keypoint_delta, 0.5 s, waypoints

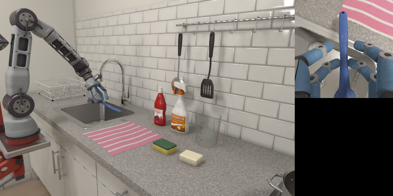R -277 336 1305, 53 82 -21, -38 1 -92, 36, tips 18 -26 147, 18 26 147, -18 14 144, -18 -14 144. Camera 634, 0 24 97, 100 -1 0

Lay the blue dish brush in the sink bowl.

R442531582490506531511506524t500500500i500500500m500489495r500511495
